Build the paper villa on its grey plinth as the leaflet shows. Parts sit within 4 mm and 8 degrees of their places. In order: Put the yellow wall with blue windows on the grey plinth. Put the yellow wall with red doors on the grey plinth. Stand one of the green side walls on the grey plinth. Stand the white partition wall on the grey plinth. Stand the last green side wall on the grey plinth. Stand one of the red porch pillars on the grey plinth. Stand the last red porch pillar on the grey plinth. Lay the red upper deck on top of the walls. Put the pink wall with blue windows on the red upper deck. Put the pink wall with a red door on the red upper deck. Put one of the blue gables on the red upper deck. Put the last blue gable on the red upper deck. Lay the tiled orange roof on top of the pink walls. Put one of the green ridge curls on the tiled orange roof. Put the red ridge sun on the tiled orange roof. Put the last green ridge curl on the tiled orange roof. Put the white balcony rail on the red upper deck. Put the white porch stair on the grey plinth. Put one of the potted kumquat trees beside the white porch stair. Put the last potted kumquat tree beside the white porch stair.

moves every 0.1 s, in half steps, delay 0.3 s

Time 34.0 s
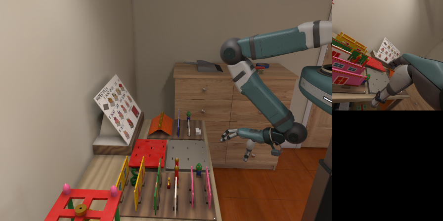C524 R570637459459588523429453552096t515488623i521606624m504606625e562541470

hold
Rt507504501i500503499m500501500
Rt537527501i501509496m500509499
Rt557557487i503525486m500522495
Rt549581466i505530479m500538483
Rt509586453i504527478m500535479
Rt486561464
Rt481532479i501506494
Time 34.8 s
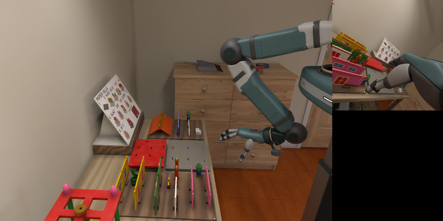C524 R570637459459588523429453552073t574541612i524627613m504631619e562541470

Rt491511492i501501499
Rt496502499i499482510m501489508
Rt501497503i498459511m501464516
Rt502496505i497449501m501445510
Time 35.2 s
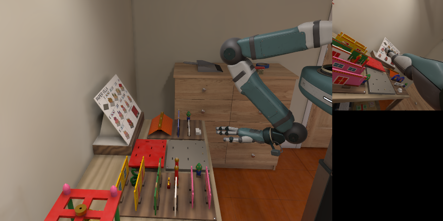C524 R570637459459588523429453552030t562601575i526639602m504652604e562541470

Rt505495504i498463492m500450498
Rm500470493
Ri500495496m500488495
Rt500499501m500496498
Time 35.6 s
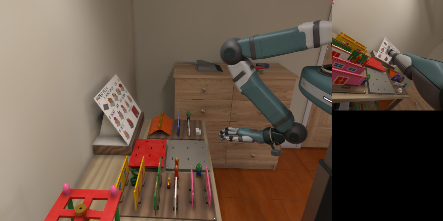C524 R570637459459588523429453552000t562599578i523590611m505604618e562541470

Ri500496498m500495498
R498492501i500487493m500485492
R497480503499500498500i499487493m500486492
R487466510497500493500i499488492m500487491
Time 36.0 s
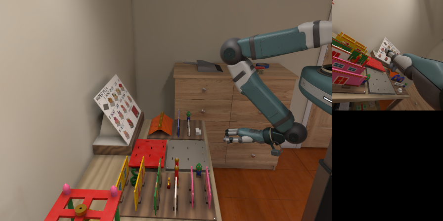C524 R570637459459588523429453552000t564596580i523580605m505584611e562541470

R471454520495498487500i500497498m500497498
R459452527493498483500i500497498m500497497
R452458531490498480500i500498498m500498498
R451464534489498476500i500498498
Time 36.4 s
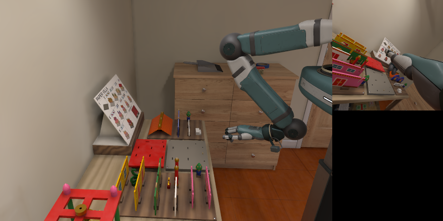C524 R568631461462590522427456552000t564596580i522565596m505568601e561528471

R451470534491496476500
R451474534491496478500
R450476532489498478500
R451480534489498478500
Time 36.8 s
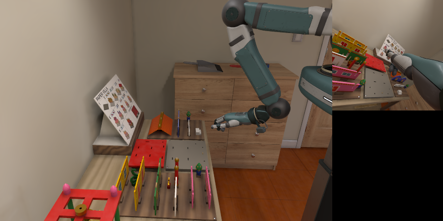C524 R559623467476596515420472554000t564596580i522563594m505566599e563498469

R451482534489496476500
R451482534489496476500
R449482535489496476500
R448484537489496476500
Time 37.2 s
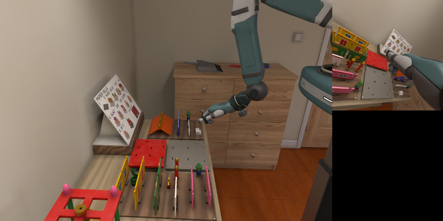C524 R548619475492599507416489553000t564596580i522563594m505566599e570480465

R446486538487496477500
R446488538486496475500
R445488541486496475500
R443490541486496475500
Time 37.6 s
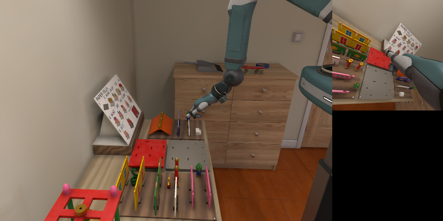C524 R538615482509600499414509550000t564596580i522563594m505566599e573473462

R443492541486494475500
R443492541486494475500
R443492541486494475500
R445494541484496476500
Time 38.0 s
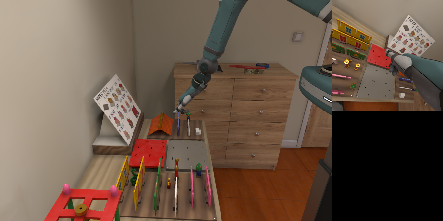C524 R526612491528595489416530545000t564596580i522563594m505566599e571477464

R449496539485496478500
R457498534488496481500
R465500526490496487500
R477502518495498491500
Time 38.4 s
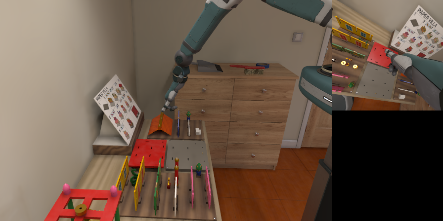C524 R514611499546587480422550538000t564596580i522563594m505566599e566491468

R487502510496498495500
R493502505
R497502503500500500500
R500500500
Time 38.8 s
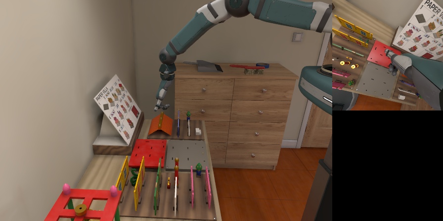C524 R508611504555580476427560532000t564596580i522563594m505566599e563502470

hold
Rt502498500
Rt502493504
Rt501493503
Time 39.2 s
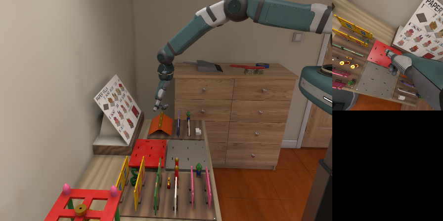C524 R508611505555580476427560532000t564596580i522563594m505566599e563503470

Rt516483506
Rt525473506
Rt523472505
Rt515473505
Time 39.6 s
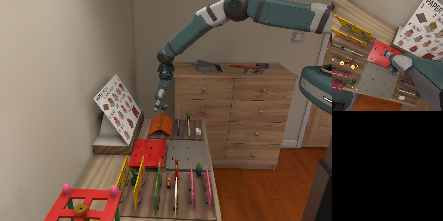C524 R508611505555580476427560532000t566590583i522563594m505566599e563503470

Rt509475504
Rt507475504
Rt503475505
Rt501475504
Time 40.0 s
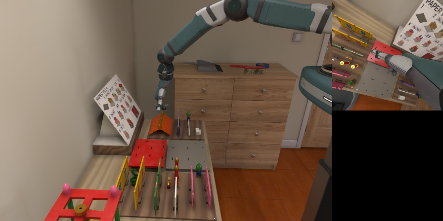C524 R508611505555580476427560532000t592557591i522563594m505566599e563503470

Rt496477506
Rt494478506
Rt492478505
Rt490476503 B503500505
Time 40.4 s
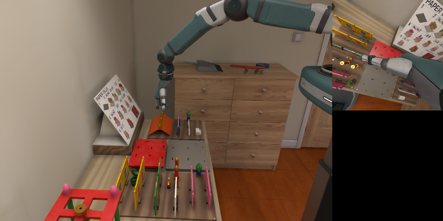C524 R508611505555580476427560532023t596526597i522563594m505566599e563503470

Rt489481504 B512500518
R497502499t487487506 B523501536
R492504496t486493507 B533501551
Rt486496507 B539502560
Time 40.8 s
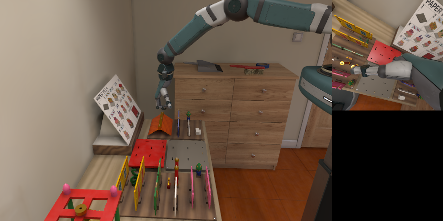C524 R506611503555580476426560531051t585498603i522563594m505566599e560503468

R497500497t486497507 B543503566
Rt484498506 B542503566
Rt484499506 B539502558
Rt484499505 B532502547
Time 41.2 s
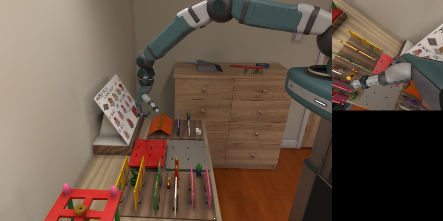C524 R480611479558580486422560519062t568488612i522563594m505566599e537503451

Rt484500504 B522501534
R504498504t484500503 B511501517
R506496508t482500503
Rt479501502
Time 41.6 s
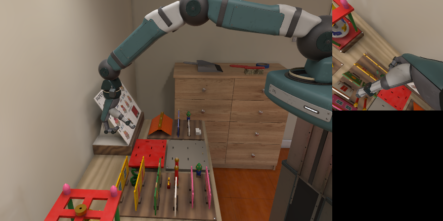C524 R457611448560580496420560506063t547486619i522563594m505566599e520503433

Rt481502501
hold
hold
hold
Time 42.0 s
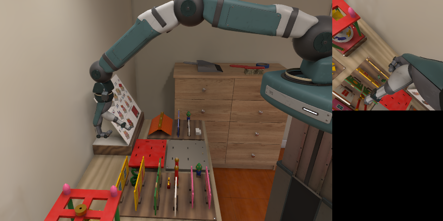C524 R456611447560580496420560505063t523487623i522563594m505566599e519503433

hold
R500502500 B500500500
R500508500e500508500
R500520500e500520500
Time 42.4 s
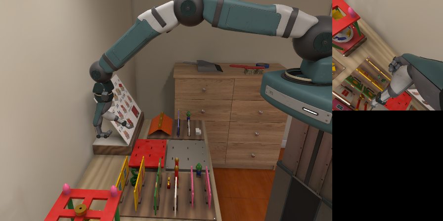C524 R456611446560580497420560505061t515488623i522563594m505566599e519503433

R500534500e500534500
R500544500e500544500
R500554500e498550500
R500546500e498544500
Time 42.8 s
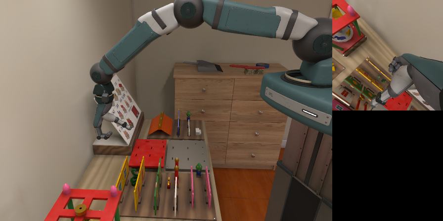C524 R456614446560580497420560505061t515488623i522563594m505566599e519507433

R500534500e500534500
R500530500e500532500
R500532500e500534500
R500538500e500538500
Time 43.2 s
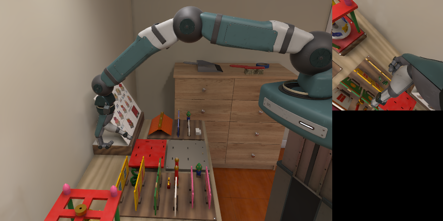C524 R455625446560580497420560505061t515488623i522563594m505566599e519517433

R500538500e500538498
R500536500e500536500
R500534500e500534500
R500532500e500532500
